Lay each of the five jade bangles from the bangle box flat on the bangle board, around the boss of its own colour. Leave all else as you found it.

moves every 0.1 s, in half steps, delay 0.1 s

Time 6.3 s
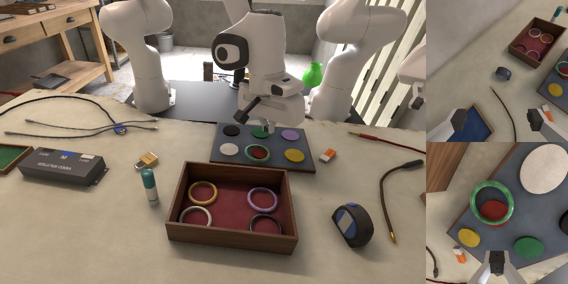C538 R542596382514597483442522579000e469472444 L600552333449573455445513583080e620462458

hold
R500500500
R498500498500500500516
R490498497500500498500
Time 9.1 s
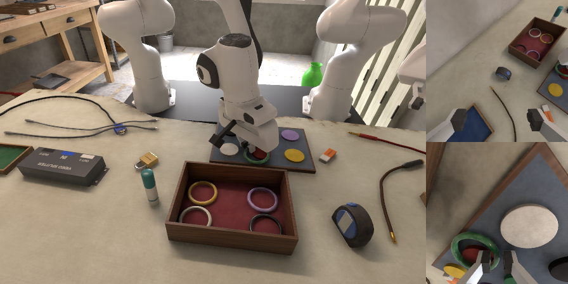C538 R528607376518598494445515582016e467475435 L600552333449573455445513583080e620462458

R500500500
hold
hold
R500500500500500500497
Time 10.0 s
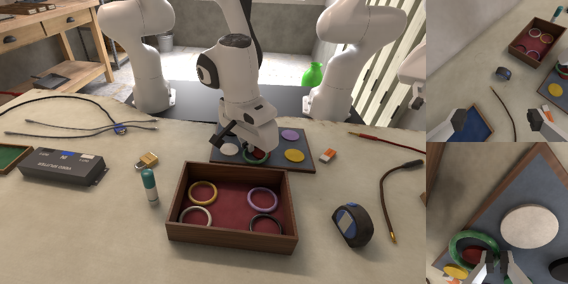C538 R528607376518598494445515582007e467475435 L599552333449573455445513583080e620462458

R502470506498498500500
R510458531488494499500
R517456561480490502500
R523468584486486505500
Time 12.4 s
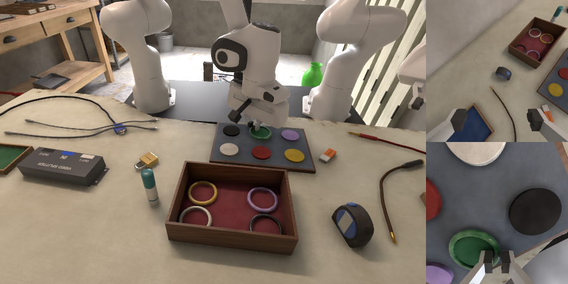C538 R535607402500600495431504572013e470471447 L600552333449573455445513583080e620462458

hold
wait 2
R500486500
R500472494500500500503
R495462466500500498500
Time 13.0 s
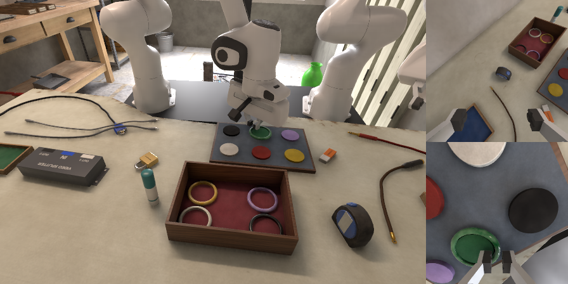C538 R535605402500600495431504572013e470471447 L600552333449573455445513583080e620462458

R491462437498498496500
R488468423491492489500
R490474423484484481500
R490482425480480479500
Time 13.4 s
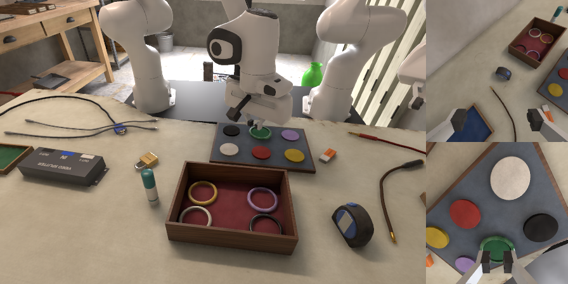C538 R533597389507599491428512568016e465469448 L600552333449573455445513583080e620462458

R492486424479478484500
R490486419479476492500
R487482407482474497500
R484484401488474505500
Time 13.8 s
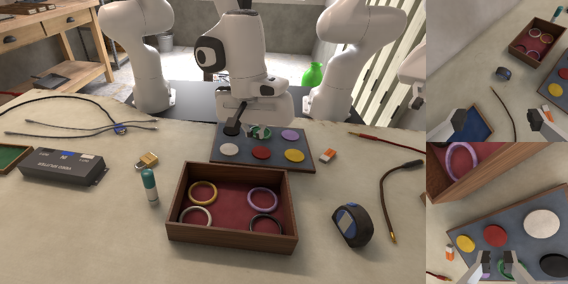C538 R531593371519596478418528551016e464470443 L599552333449573455445513583080e620462458

R484484401495472510500
R485488409503472516500
R485492415509476517500
R488500423513480513500
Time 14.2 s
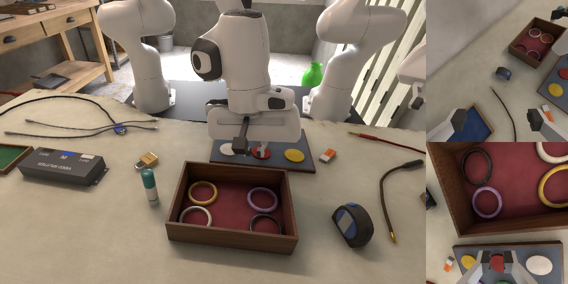C538 R527591350515597481407520531016e463474434 L599552333449573455445513583080e620462458

R489508433513484509500
R491514457508492503500
R496514480502498500500
R500510494500500500500
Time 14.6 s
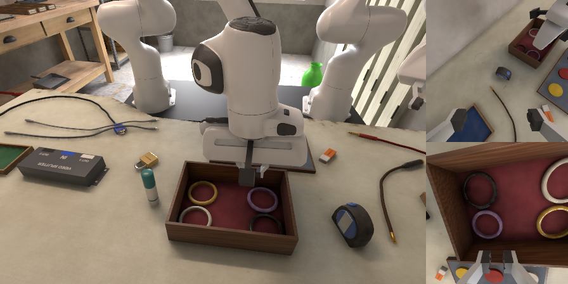C538 R525593338510599491403512523016e463480425 L599552333449573455445513583080e620462458

R500508496
hold
hold
hold
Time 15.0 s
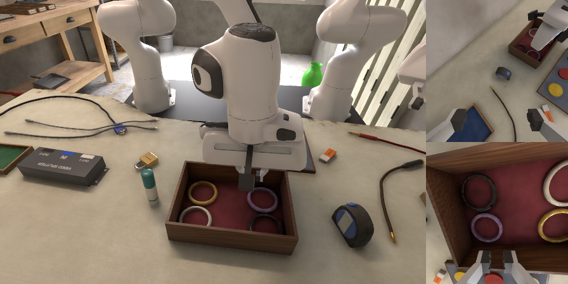C538 R525594337510599491403512523016e463481423 L599552333449573455445513583080e620462458

R500518500
R498540500
R498558502
R500560502
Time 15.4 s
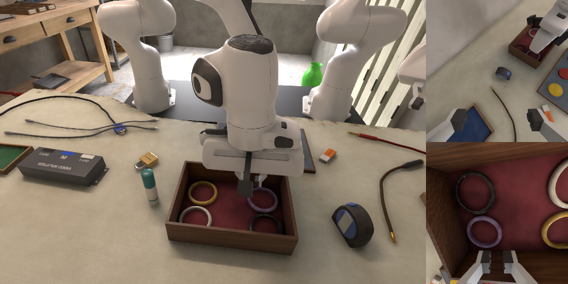C538 R524600337510599491403512523016e464483421 L600552333449573455445513583080e620462458

R502550502
R500534500
R500516500
R500506500
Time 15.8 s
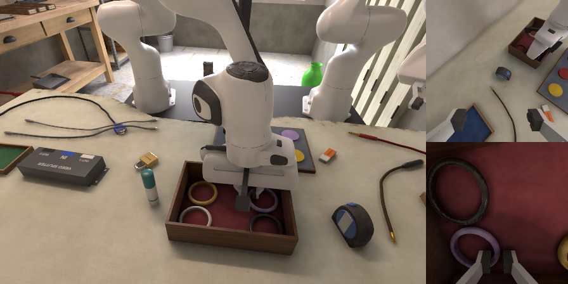C538 R524609337510599491403512523016e467488417 L599552333449573455445513583080e620462458

hold
R500504500500500500493
hold
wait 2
R500502500500500500497
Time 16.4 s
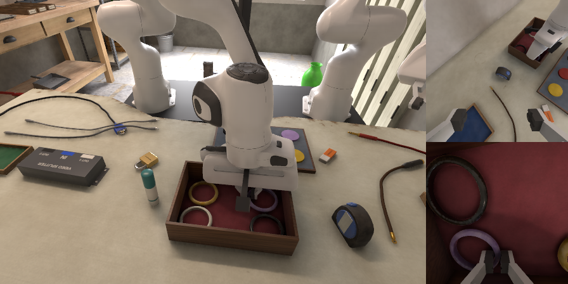C538 R524609337510599491403512523009e467488417 L600552333449573455445513583080e620462458

hold
R500502500
hold
R500502500500500500497
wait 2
R500488500
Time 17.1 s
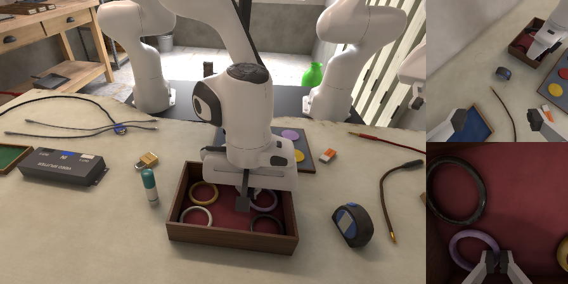C538 R524610337510599491403512523007e467488417 L599552333449573455445513583080e620462458

R500468500
R500436498
R502414504498500498500
R516416529492500497500
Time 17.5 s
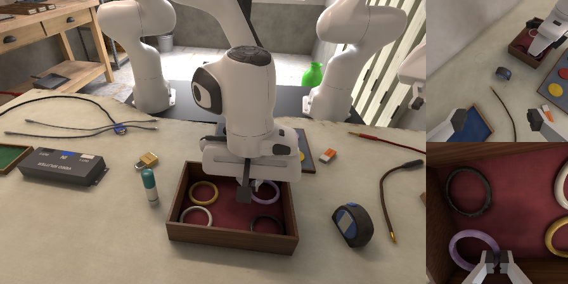C538 R524600337510599490403512523007e465485420 L600552333449573455445513583080e620462458

R533436558486498495500
R544468579483498489500
R547492589483498487500
R550510594489496489500
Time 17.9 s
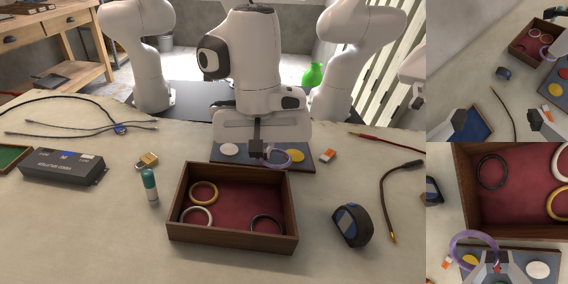C538 R532589350517596480404521521007e463475432 L599552333449573455445513583080e620462458

R554514594497496492500
R549518592504496498500
R550520594508496501500
R550524596513496513500
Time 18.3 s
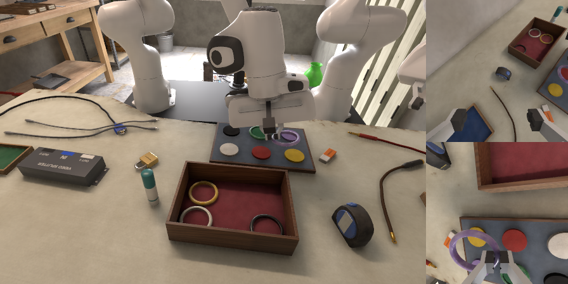C538 R543592371521595478405525518007e466473439 L599552333449573455445513583080e620462458

R545526593518496523500
R541526583516496525500
R534526570514498521500
R522526546507500513500
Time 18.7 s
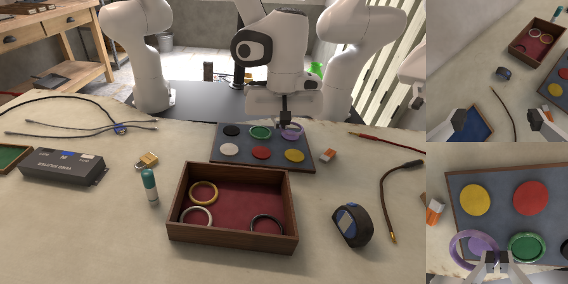C538 R553597390507599490402508517007e472474442 L599552333449573455445513583080e620462458

R512520523
R503514508502500500500
R502508502
hold
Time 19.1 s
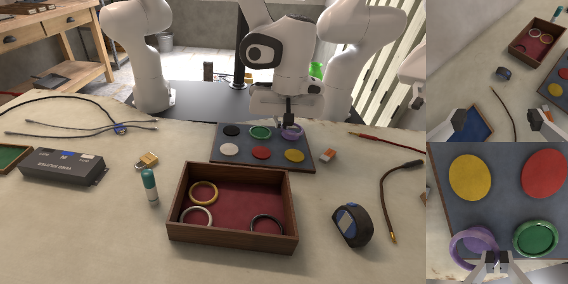C538 R555602395503600492402504518007e476476442 L600552333449573455445513583080e620462458

R500502500
hold
hold
R500510500
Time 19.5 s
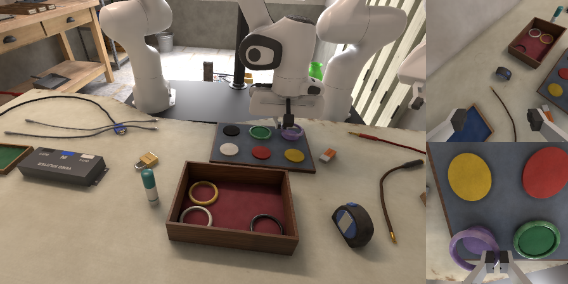C538 R555602395503600492402504518007e476476442 L599552333449573455445513583080e620462458

R500520498502500500500
R498522498
R500516498
R500510500
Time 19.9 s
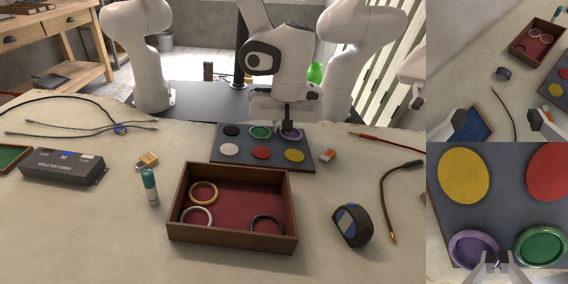C538 R555606395503600493402504518007e478478440 L599552333449573455445513583080e620462458

R500506500500498500506
hold
hold
hold
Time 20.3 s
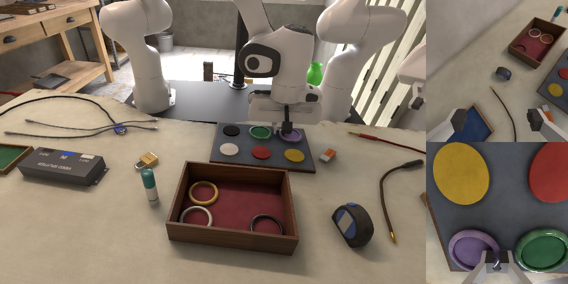C538 R555607395503600493402504517007e479479439 L600552333449573455445513583080e620462458

hold
hold
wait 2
R500486500
R496472494500500500503
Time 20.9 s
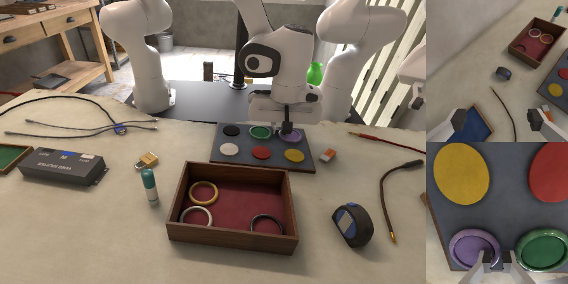C538 R555607395503600493402504517013e479479439 L599552333449573455445513583080e620462458

R476462470
R452462446498500498500
R438468427491500489500
R436474421484498479500
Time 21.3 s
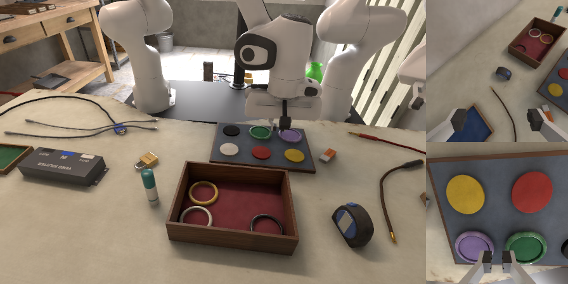C538 R550599388504600492402505517013e473475441 L600552333449573455445513583080e620462458

R431480417480498477500
R431480417480498479500
R431484419485498491500
R431484417490500503500
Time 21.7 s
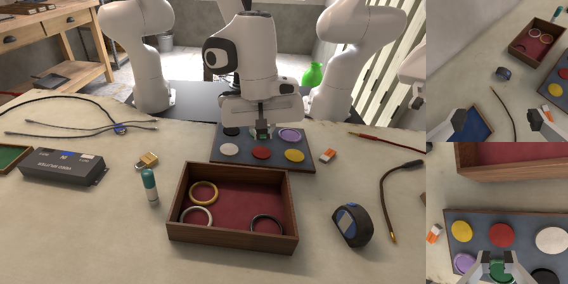C538 R535594371519596479403522513016e464472440 L600552333449573455445513583080e620462458

R432486421499500512500
R432488425506500522500
R436492431512500529500
R443494438514500531500
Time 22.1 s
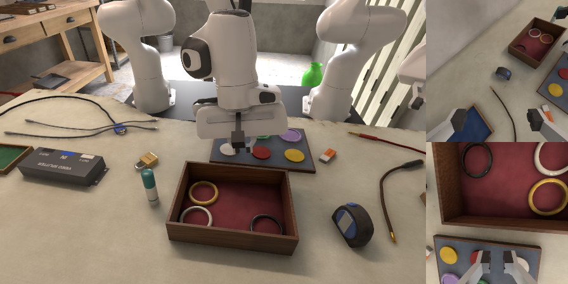C538 R519591354512597478402515512016e460472437 L599552333449573455445513583080e620462458

R448500446514502529500
R454506453514502525500
R469514466509502515500
R482516481503502508500
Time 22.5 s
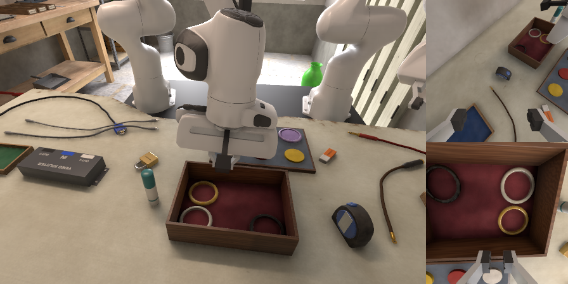C538 R508591342491599489401492512016e461475431 L599552333449573455445513583080e620462458

R493514492
R500508498
hold
hold
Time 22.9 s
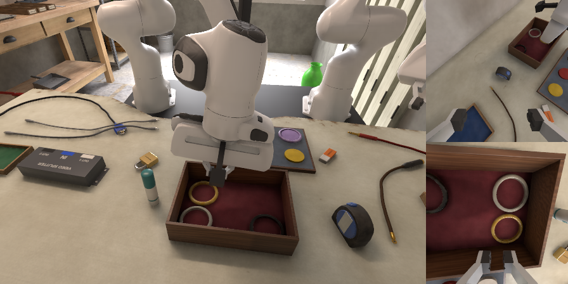C538 R505594339487599491401489513016e462478428 L600552333449573455445513583080e620462458

R502500500
hold
R500504500
R500518500504500500500
R500538498506500500500
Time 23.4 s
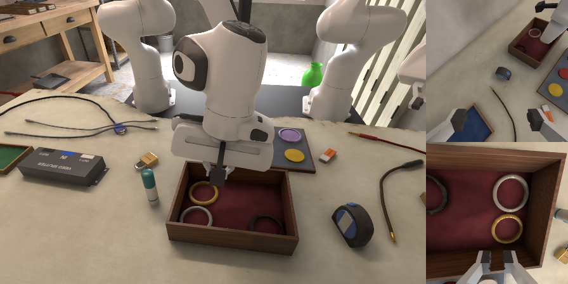C538 R505594339487599491401489513016e462478428 L600552333449573455445513583080e620462458

R500556498506500500500
R500562500
R500548500
R500530500
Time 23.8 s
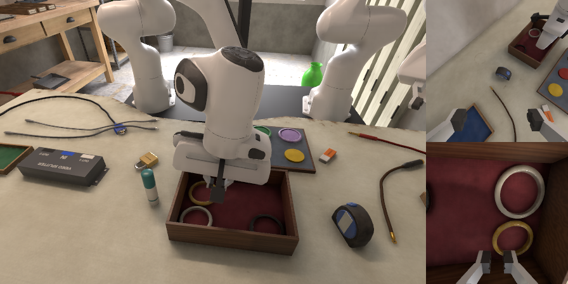C538 R505605339488599495401488512016e464483422 L599552333449573455445513583080e620462458

R500516500
hold
R500502500
R500502500500500500493
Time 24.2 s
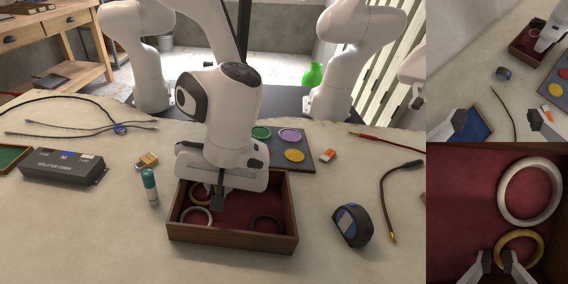C538 R505609339488599494401489512016e465485420 L600552333449573455445513583080e620462458

hold
hold
hold
R500502500500502500497
hold
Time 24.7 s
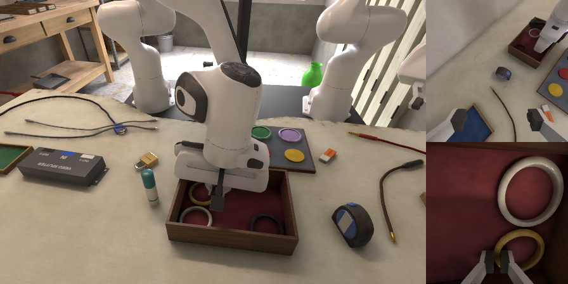C538 R505609339488599494401489512009e465485420 L600552333449573455445513583080e620462458

R500500500500500500497
hold
hold
R500486500
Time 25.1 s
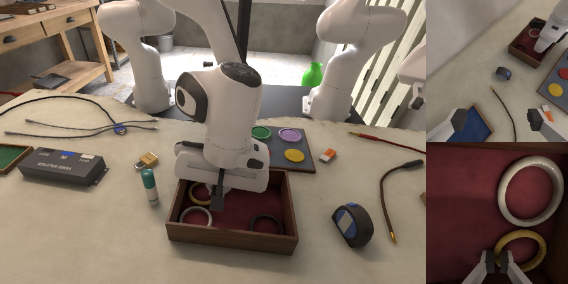C538 R506609339488599494401489513007e465485420 L599552333449573455445513583080e620462458

R500468500
R502438502
R508416505500500498500
R527410512493500491500
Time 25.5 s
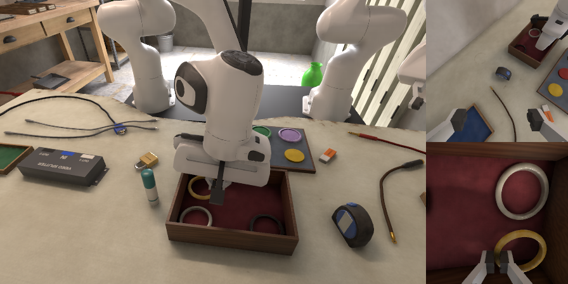C538 R506603339488599494401489513007e464482423 L599552333449573455445513583080e620462458

R546422520486498481500
R562450529482498475500
R571474533480498472500
R579496538482498471500
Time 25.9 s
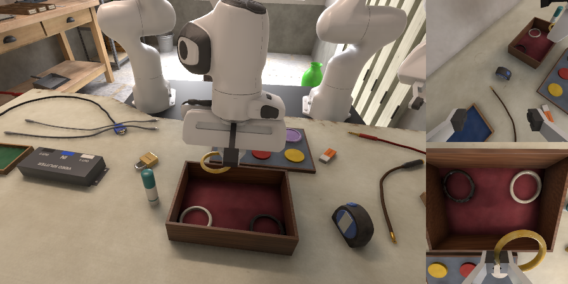C538 R515586343501599485401503512007e460474433 L599552333449573455445513583080e620462458

R585504539486498471500
R592516545494498480500
R592522547501498492500
R592526549506500502500
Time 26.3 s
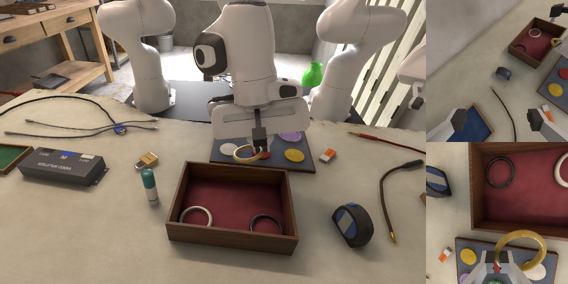C538 R533587352519595475403523510007e463474435 L599552333449573455445513583080e620462458

R590528549511500509500
R586530547516500519500
R580530544518500527500
R571530541516500527500
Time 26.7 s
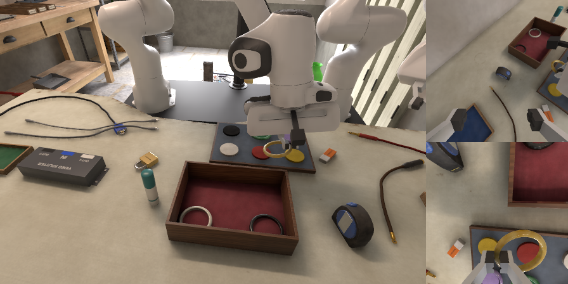C538 R553593362513598483402515512007e474479433 L599552333449573455445513583080e620462458

R561530535514502521500
R540526523507502511500
R519520511502500506500
R506512504
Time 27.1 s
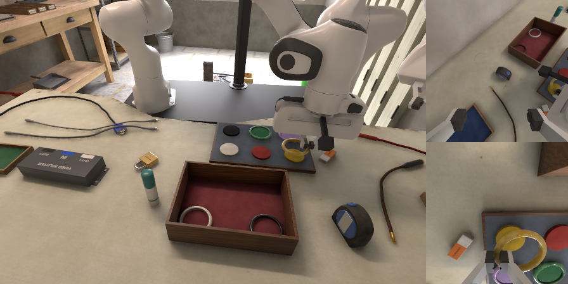C538 R566600369496600493401497514007e484488431 L600552333449573455445513583080e620462458

R502508502
R502504500
hold
R500500500
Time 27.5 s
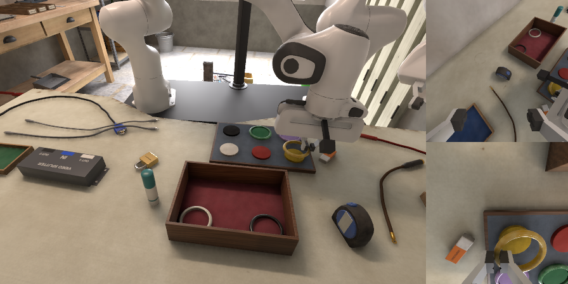C538 R567602370495600493401496514007e486489430 L600552333449573455445513583080e620462458

hold
R500500500500500498500
R500510498502500496500
R500518498502500494500
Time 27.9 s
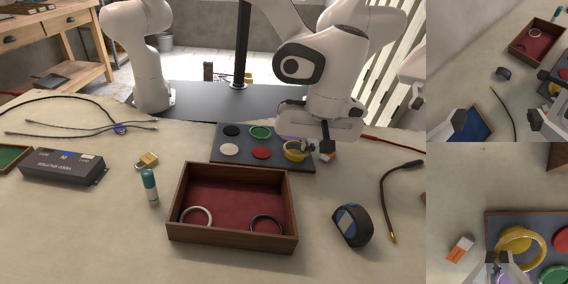C538 R567602370496600493401497514007e486489430 L599552333449573455445513583080e620462458

R498522500500500494500
R500518500
R500512500500500498500
R500506500500500500506
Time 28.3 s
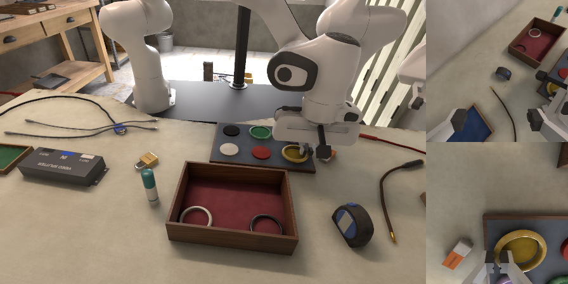C538 R567606370500600493401501514007e486491429 L599552333449573455445513583080e620462458

hold
hold
hold
hold
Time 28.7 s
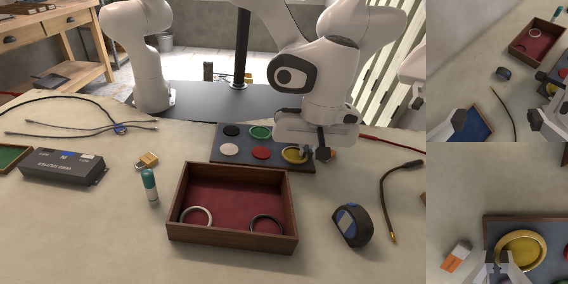C538 R567606370500600493401501514012e486491428 L599552333449573455445513583080e620462458

hold
hold
hold
R500488500
R498472496500500500503
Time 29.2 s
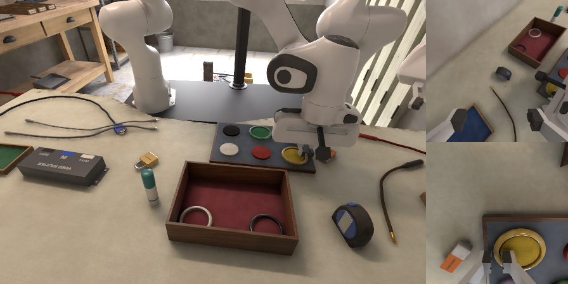C538 R567606370500600493401501514013e486491428 L599552333449573455445513583080e620462458

R484454481500500498500
R469446464500500496500
R458454445493500487500
R453468438484500477500
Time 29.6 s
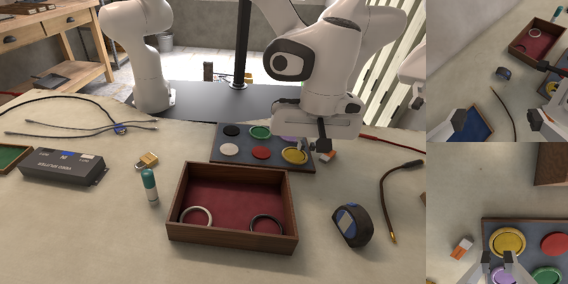C538 R563596364503600492401504513016e482486430 L599552333449573455445513583080e620462458

R444482432480502474500
R444484428478502476500
R440488426483502485500
R438488423490504495500
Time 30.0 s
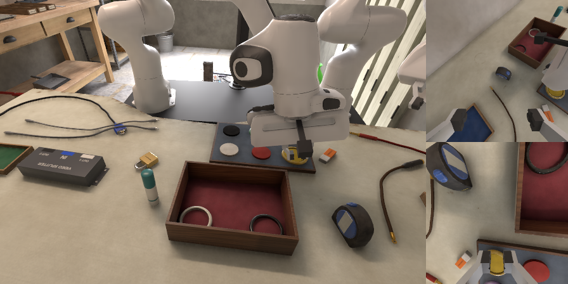C538 R551592349520595477403523512016e473482429 L600552333449573455445513583080e620462458

R434492421496504502500
R434496421502504506500
R434496423513504509500
R434498427521502512500
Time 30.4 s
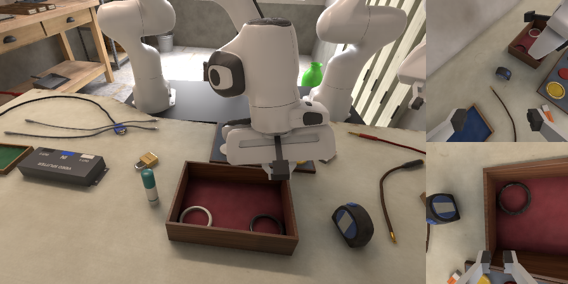C538 R536590332518595476403522514016e468483424 L599552333449573455445513583080e620462458

R441506434521502510500
R454512447517502507500
R473516468510500503500
R487516485504500502500
